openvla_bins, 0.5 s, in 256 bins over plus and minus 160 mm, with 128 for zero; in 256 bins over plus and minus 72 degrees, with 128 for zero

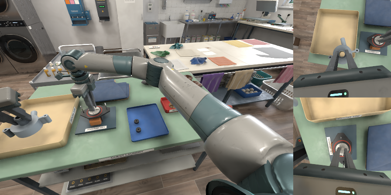R -287 52 642, 0 76 65, 4 -65 76, 17. L -473 83 454, -20 47 86, 88 -30 37, 29. Base. Head -25 40. Camera 558, 0 -77 -64

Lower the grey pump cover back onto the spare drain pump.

128 122 123 128 128 128 0 128 128 128 128 128 128 38 128 128 128 128 128
